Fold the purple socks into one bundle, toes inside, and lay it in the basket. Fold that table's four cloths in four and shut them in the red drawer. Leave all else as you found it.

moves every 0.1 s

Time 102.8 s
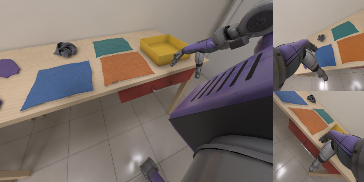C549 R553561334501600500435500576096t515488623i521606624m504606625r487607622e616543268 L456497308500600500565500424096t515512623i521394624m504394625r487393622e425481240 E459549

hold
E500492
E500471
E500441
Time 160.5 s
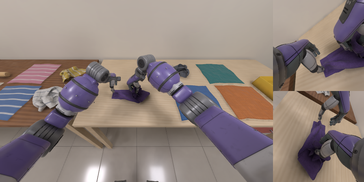C548 R500613351525596490410527534000t519544622i522560625m504557624r488554622e553570291 L464607356500600500498500400050t514486624i521421625m504421626r487420621e420583274 E500548

R500500500
hold
R500501500
R501503499
R502506498
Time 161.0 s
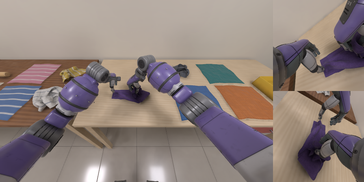C548 R500614350525596490410527534000t519544622i522560625m504557624r488554622e553570291 L464607356500600500498500400050t514486624i521421625m504421626r487420621e420584274 E500548

R502507498
R502507499
hold
R501502500
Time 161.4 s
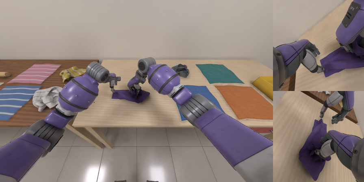C548 R500616350525596490410527534000t519544622i522560625m504557624r488554622e553571290 L464607356500600500498500400050t514486624i521421625m504421626r487420621e420583274 E500548

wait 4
Rt499518492i499484494m500495498
Rt499513495i499487496m500496499
Rt498511496i499488496m500497499
Rt498503499i499493498m500499500r500503500
Rt497494501i499499499m500502500r500506500
Rt497491502i500501500m500503501r500506500
Rt497490502r500504500
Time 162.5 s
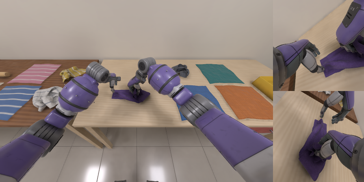C548 R500617350525596490410527534006t516538623i521559625m504559625r488559622e553571290 L464607356500600500498500400050t514486624i521421625m504421626r487420621e420584274 E500548

Rt498492501
Rt499495500i500503500m500503500r500504500
hold
hold
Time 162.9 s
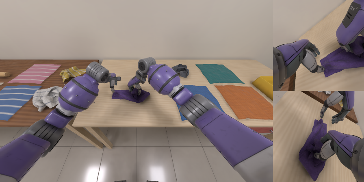C548 R500617350525596490410527534017t515530624i521562625m504562625r488563622e553571290 L464607356500600500498500400050t514486624i521421625m504421626r487420621e420583274 E500548

Ri500501500
Rt500497500i500504500m500504500r500503500
hold
hold
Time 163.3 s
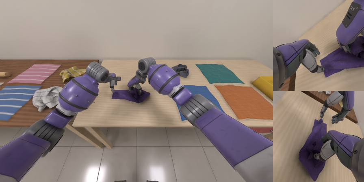C548 R500617350525596490410527534024t515528624i521566625m504567625r488566622e553571290 L464607356500600500498500400050t514486624i521421625m504421626r487420621e420583274 E500548

hold
Rt500497500i500503500m500503500r500503500
hold
hold
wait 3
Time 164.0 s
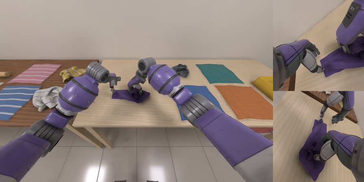C548 R500617350525596490410527534029t515525624i521569625m504569625r488569622e553571290 L464607356500600500498500400050t514486624i521421625m504421626r487420621e420584274 E500548

R500496500
R501488499
R502482499
R502481499
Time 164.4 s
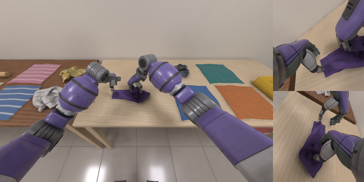C548 R501611350525596490410527534030t515525624i521569625m504569625r488569622e554570291 L464607356500600500498500400050t514486624i521421625m504421626r487420621e420584274 E500548

R501481499
R501481499
R502481500
R502481500
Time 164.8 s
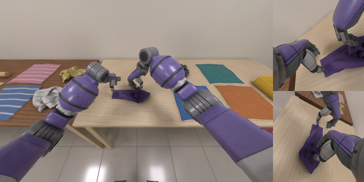C548 R501604349525596491410527534030t515525624i521569625m504569625r488569622e555568292 L464607356500600500498500400050t514486624i521421625m504421626r487420621e420584274 E500548

R502486499
R501492500
hold
hold
hold
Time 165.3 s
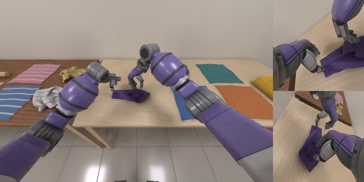C548 R502600349525596490410527534030t515525624i521569625m504569625r488569622e556566293 L464607356500600500498500400050t514486624i521421625m504421626r487420621e420583274 E500548

hold
R503499499500501501500t500499500r500501500 L499499500500503500500t501500500
R506497499501502502500t500498500i500501500m500501500r500502500 L499499499500507500500t501499500i500501500m500501500r500501500
R510495498501504503500 L499498498500511499500
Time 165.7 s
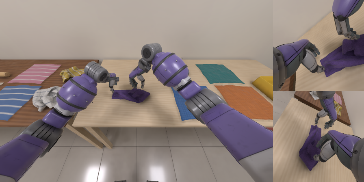C548 R504599349523597491410525537031t514524624i521570625m504570625r488571622e557567292 L463606355500600500491500400049t515485624i521421625m504421626r487420621e419583274 E500548

R512494497501505503500i500502500m500502500 L499497498500514499500i500500501
R515494496502505503500 L498497498500516500500t500499500i500501500r500501500
R516493496502505503500t501498500r500501500 L499498499500516500500r500501500
R517493495501505503500i500501500 L499498499499516500500t500495500i500503500m500502500
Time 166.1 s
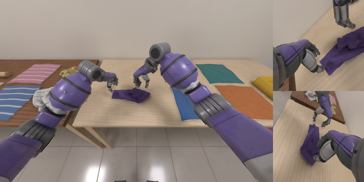C548 R509597348518598492412520543034t515523624i521571625m504572626r488572622e564569289 L463605355500600500471501404048t515485624i521422625m504422626r487421621e415581273 E500548

R517494495501505504500i500501500m500501500r500502500 L499499498499516500500t500498500i500501500r500502500
R518495495502506504500t500499500 L500499498500517500500t500496500i500502500
R518495494502505503500t500499500i500502500m500502500r500502500 L500499498500516500500t500501500
R518495494501505503500 L500499499500516500500t500501500i500501500
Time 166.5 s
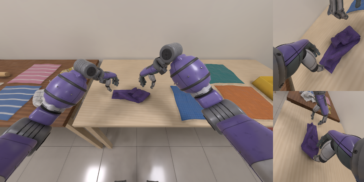C548 R517594345512599493415514551037t515521624i521573625m504573626r488574622e572572285 L463605354500600500447500416043t515482624i521425625m504424626r487423621e412578274 E500548

R519496494501505503500t500498500m500502500 L500500498500516500500t500501500m500501500r500501500
R520496494502506503500 L500500498500516500500
R520497493502506503500i500501500r500501500 L500500499500516500500
R520498493501506503500 L500500499500516500500t500499500
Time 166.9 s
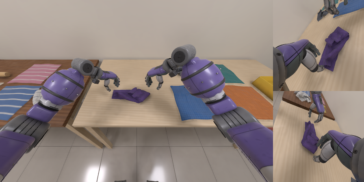C548 R525592342507600495420508559040t515519624i521574626m504575626r487575622e580574279 L463605353500600500428500431043t515482624i521425625m504424625r487424621e411576275 E500548

R520497493501508502500t500499500 L501500498500515500500t499500500r500501500
R522497492501509501500 L501501498499516500500t500496500i500503500m500502500
R523498491501509501500t500499500i500501500m500501500r500501500 L501501499499516500500t500499500i500501500m500501500
R523498491501509501500 L502502499500516500500t500496500i500503500m500502500
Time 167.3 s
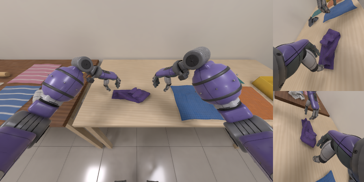C548 R535591338504600496428505569041t515519624i521575626m504575626r487576622e587576272 L463605352500600499413500450039t515480624i521427625m504426625r487425621e412574278 E500548

R524498490501509501500t500499500 L503502499500516500500t500501500i500499500m500501500r500501500
R524498489501508501500 L503503498500516500500t500501500i500499500m500500499
R525498489501508501500t500499500i500501500m500501500r500501500 L502503499500516500500t500501500i500499500m500499500
R526498488501509501500 L502503499500516500500
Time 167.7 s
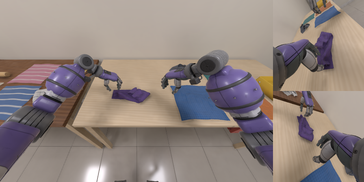C548 R545590333502600498437503578043t515518624i521576626m504576626r487576622e595576264 L464606352500600500404500473040t515480624i521426625m504426625r487426621e414572281 E500548

R527499488501509501500t500499500 L503503499500516500500i500501500
R527500488501509502500 L504504499500515500500m500501500
R528500487501509502500 L503504499500515500500
R523499489501507501500 L503503499500513500500
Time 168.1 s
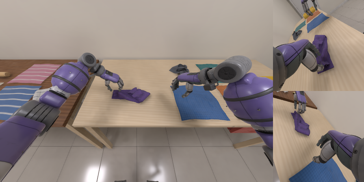C548 R557590328500600500448500586044t515517624i521576626m504576626r487577622e603575253 L466608351500600500400500495039t515480624i521427625m504426625r487426621e418570285 E500548

R516500492500505500500 L502503499500509500500
R508500496 L501502500500505500500
R503500499500501500500
hold
hold
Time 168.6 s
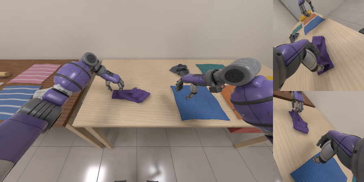C548 R560590326500600500451500587044t515517624i521576626m504576626r487577622e606574248 L466609351500600500400500502039t515480624i521427625m504426625r487426621e420569287 E500548

L500502500r500501500
L499506500t500498500i500501500m500501500r500502500
L499510500t500496500i500503500
L499512500t500498500i500501500m500502500
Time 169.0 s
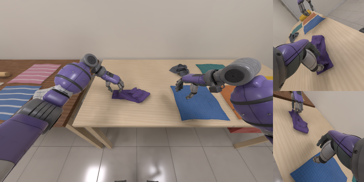C548 R560590326500600500451500587044t515517624i521576626m504576626r487577622e606574249 L466611351500600500400500501036t515479624i521428625m504427625r487427621e420570286 E500548

L499512500t500497500i500502500
L499511500500500501500t500501500i500501500m500501500r500502500
L499509500t500501500i500499500r500501500
L499507500t500501500i500499500
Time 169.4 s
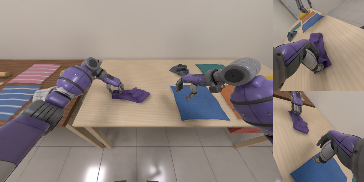C548 R560590326500600500451500587044t515517624i521576626m504576626r487577622e606574249 L465616351499600500400499501034t515478624i521429625m504428625r487429621e421571286 E500548

hold
hold
hold
L500501500
L500503500
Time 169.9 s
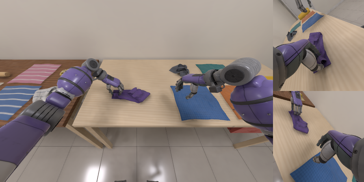C548 R560590326500600500451500587044t515517624i521576626m504576626r487577622e606574249 L465617351499600500400499501035t515478624i521429625m504428625r487429621e421571286 E500548

L500504500
L500504500
L500504500
L500504500
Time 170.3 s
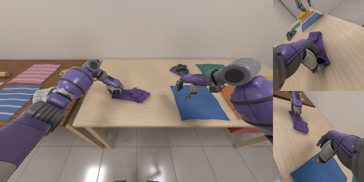C548 R560590326500600500451500587044t515517624i521576626m504576626r487577622e606574249 L465618351499600500400499501035t515478624i521429625m504429625r487429621e422572286 E500548

L500504500
L500504500
L500504500
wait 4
L499504500
hold
Li501498501m500499501
hold
L500504500t500497500i500501500m500501500r500504500
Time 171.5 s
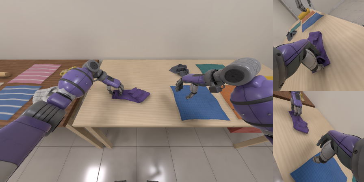C548 R560590326500600500451500587044t515517624i521576626m504576626r487577622e606574249 L465618352500600500400500501034t515478624i521429625m504429626r487429621e422572286 E500548

Lt501489498i499506499m500503499r500506500
L501505499t502479495i499511497m500506498
Lt503473491i499516496m500508498r500504500
L500503500t502477491i500515496m500508498r500503500
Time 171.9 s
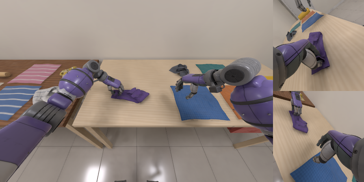C548 R560590326500600500451500587044t515517624i521576626m504576626r487577622e606574249 L466619351500600500400500502006t517458620i520439623m504436623r487435621e422572286 E500548

L500503500t501487495m500506499r500504500
L500503500i500510497m500505499r500504500
L501504500t500492497i500509498m500503500r500504500
Lt500491497i499510498m500504500r500503500
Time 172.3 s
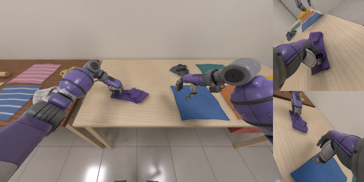C548 R560590326500600500451500587044t515517624i521576626m504576626r487577622e606574249 L466619351500600500400500501000t517456619i521440623m504440623r487439621e423572286 E500548

L501504499t500492498i499509498r500503500
Lt500487495i499511497m500505499r500503500
L501505500t500488496r500503500
L501504500t501485494i500512496m501505498
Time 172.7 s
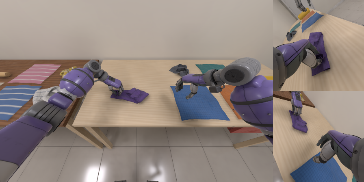C548 R560590327500600500451500587044t515517624i521576626m504576626r487577622e606574249 L467619352500600500400500502000t517457621i520442624m504443624r487444622e423572286 E500548

L501504500r500502500
L501505500t502480491i499515494m501506498
L502504499t501479490i499516494
L502504499r500501500
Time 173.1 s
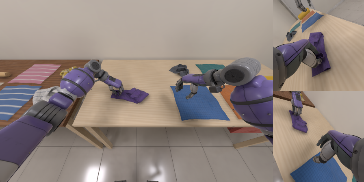C548 R560590326500600500451500587044t515517624i521576626m504576626r487577622e606574249 L467619351500600500400500501000t517457621i520441625m505444624r487445622e423572286 E500548

Lt502479490i500518493m500507497r500501500
Lt502478489
L501505499m500507497r500501500
Lr500501500
L500504499
Lm500507497
hold
Lt501477489i498518493
Lr500501500
Li499519493
Li499519492
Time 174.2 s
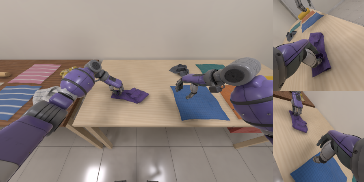C548 R560590327500600500451500587044t515517624i521576626m504576626r487577622e606574249 L468618352500600500400500501000t518457622i521442625m504445624r487448622e423572286 E500548

Lt501476488i498520492m500507497r500501500
Lt501476488m500507497
Li501520492
Lt503476488m501506497
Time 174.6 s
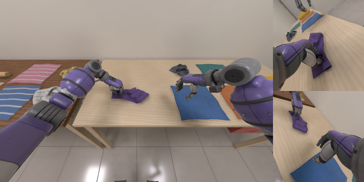C548 R560590327500600500451500587044t515517624i521576626m504576626r487577622e606574249 L468618351500600500400500502000t517456622i518441626m504447624r487448622e423572286 E500548

Lr500501500
hold
hold
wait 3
L500500499
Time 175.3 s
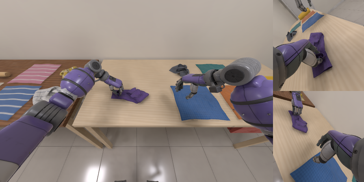C548 R560590326500600500451500587044t515517624i521576626m504576626r487577622e606574249 L468618352500600500400500501000t520456622i523442626m505449623r487449622e423572286 E500548

L501495499
L503488499i497521491
L504482500t500476488
L506480500
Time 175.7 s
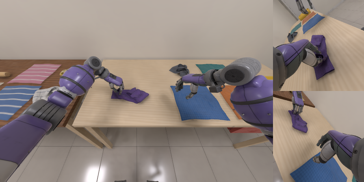C548 R560590326500600500451500587044t515517624i521576626m504576626r487577622e606574249 L469614351499600500400499501000t520455622i526442626m505450622r487449622e423571286 E500548

L508483500m500503499
L510484500i493521491r500501500
L511486500
L513486500500500501500t501477488i496522491
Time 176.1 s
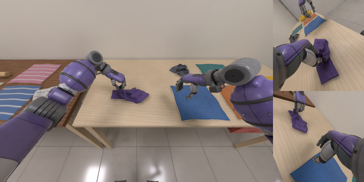C548 R560590326500600500451500587044t515517624i521576626m504576626r487577622e606574249 L473607351499600500400499501000t518454622i518440626m504451622r487450622e424569288 E500548

L515486500500500502500
L517487500500500502500i500524490
L518488499500500502500t499478488m500503499
L520490499500500502500i493522491r500501500
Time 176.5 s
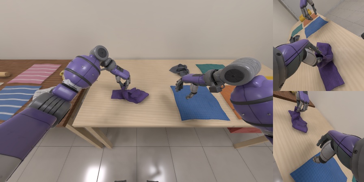C548 R560590326500600500451500587044t515517624i521576626m504576626r487577622e606574249 L480601351496600500400496501000t519452621i529442626m504451622r487450622e427567291 E500548

L520492500500501502500
L519495500500501502500
L519497500500500502500m501504498
L519501499500500502500
